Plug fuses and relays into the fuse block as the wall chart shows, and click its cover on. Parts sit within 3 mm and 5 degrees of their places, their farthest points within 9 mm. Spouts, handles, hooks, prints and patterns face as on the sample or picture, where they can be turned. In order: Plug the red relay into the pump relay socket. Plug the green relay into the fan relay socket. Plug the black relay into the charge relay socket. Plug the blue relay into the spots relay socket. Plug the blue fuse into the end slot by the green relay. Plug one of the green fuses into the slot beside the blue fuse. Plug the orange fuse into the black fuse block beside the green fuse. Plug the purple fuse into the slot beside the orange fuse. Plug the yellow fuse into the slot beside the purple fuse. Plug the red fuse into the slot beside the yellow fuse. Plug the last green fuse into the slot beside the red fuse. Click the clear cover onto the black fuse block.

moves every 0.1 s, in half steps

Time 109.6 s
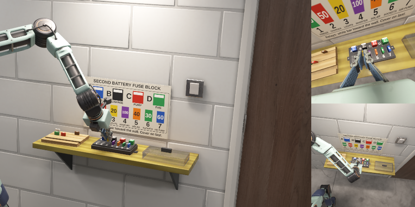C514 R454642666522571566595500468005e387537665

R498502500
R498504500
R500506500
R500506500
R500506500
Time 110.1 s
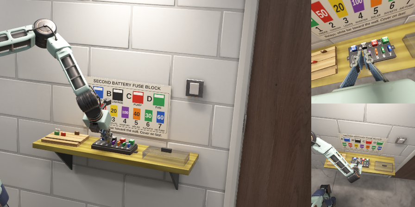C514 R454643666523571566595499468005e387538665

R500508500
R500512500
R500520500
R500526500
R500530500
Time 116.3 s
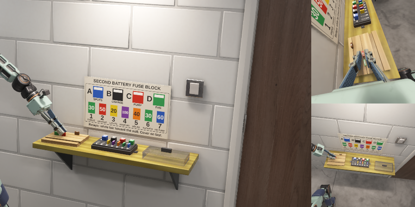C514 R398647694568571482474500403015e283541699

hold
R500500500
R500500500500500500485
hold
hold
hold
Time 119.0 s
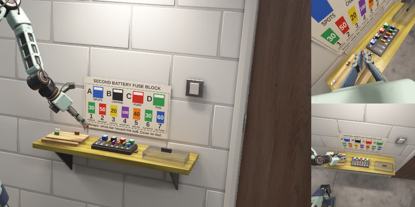C514 R427633680559571539555499417005e346511684

R545500475500460500500
R543500476500460500500
R543502476500462500500
R543502476500462500500
R543500476500462500500
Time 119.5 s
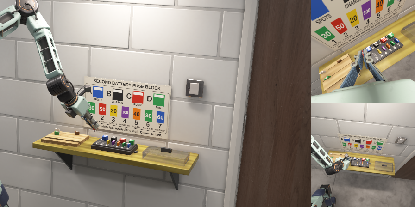C514 R439633673541571557582499442005e368517674

R541500478500464500500
R536502480500468500500
R528510483500474500500
R519518488500482500500
R511526495500492500500
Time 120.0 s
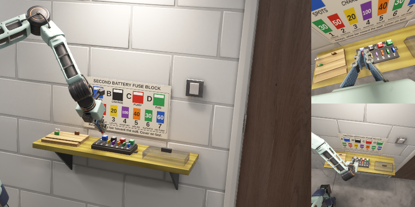C514 R447635668523571566594500467005e382526666

R504532498500496498500
R502532498
R500528500500500500500
R500516500
R500506500
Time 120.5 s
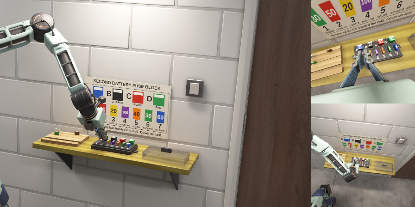C514 R448642668522571567595500469005e385532665

hold
R500500500
hold
R500502500
R500504500
R500506500
R500506500
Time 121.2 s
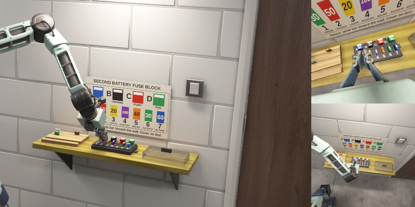C514 R448643668522571567595500469005e385533665

R500506500
R498508500
R498512500
R498518500
R500524500
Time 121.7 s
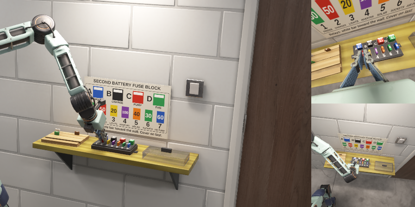C514 R448644668522571567595499469005e386534664

R500532500
R500534502
R500532502
R500538502
hold
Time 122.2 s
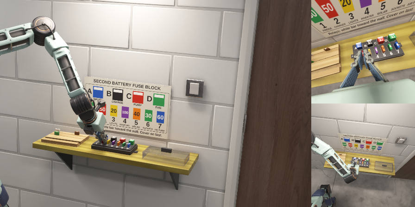C514 R448646667523570568595499469005e387536664

R500526502
R500514502
R500504502
R500496502
R500494500
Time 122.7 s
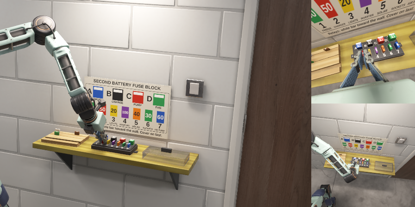C514 R448645668522571567595500469005e386534664

hold
hold
R500500500
hold
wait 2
R500500500500500500510
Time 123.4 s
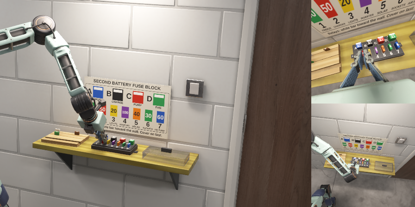C514 R448645668522572566595500469005e386534665

R500500500500500500505
hold
hold
R498494500
R498478500
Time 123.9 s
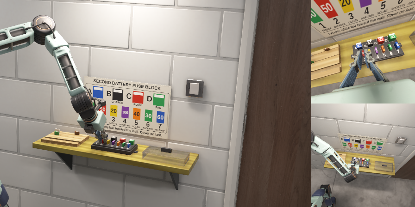C514 R448645668522572566595500469011e386534665

R498464500500500500510
R494458501500504500500
R487460509500510500500
R474476515500520500500
R464492520500528500500
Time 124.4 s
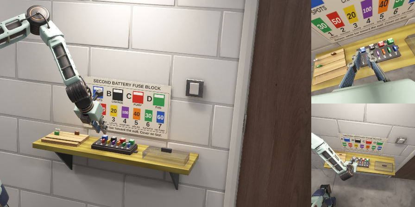C514 R445635669528571564592499461021e379524667

R455498523500534500500
R453500523500536500500
R451502525500536500500
R451502525500538500500
R451500525500538500500
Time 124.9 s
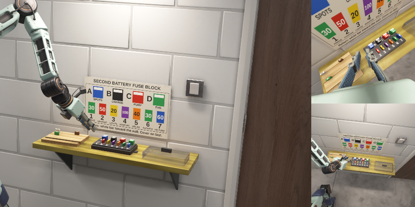C514 R432635676548571551573499432021e362515677

R451500525500536500500
R451500525500536500500
R451500525500536500500
R453500523500538500500
R451500523500538500500
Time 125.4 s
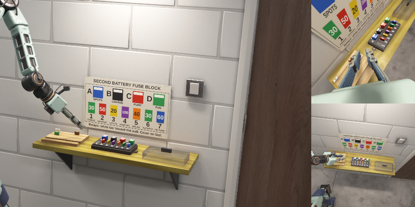C514 R419635683563571532546500411021e338510687

R451500523500538500500
R451500523500538500500
R451500523500536500500
R451500523500536500500
R451500523498538498500
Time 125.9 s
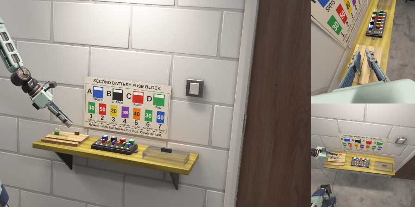C514 R405635689570571509513500401021e307513692

R449502525498538498500
R449502527500538500500
R453506523500536500500
R460514518500528500500
R471524511500520500500
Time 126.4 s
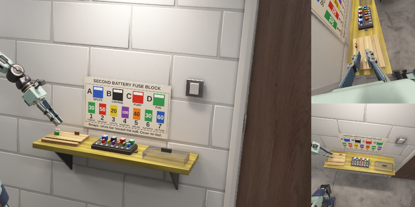C514 R392637696569571486480500402021e274535692

R485532504500512500500
R496532502
R500518500
R500504500500500500500
hold
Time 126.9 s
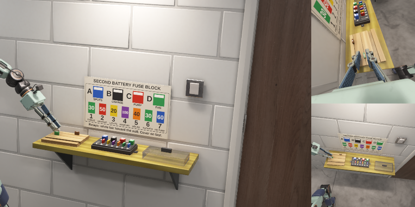C514 R390642696568571482474500403021e271543693

hold
R500510500
R500520498
R500524498
R500522500
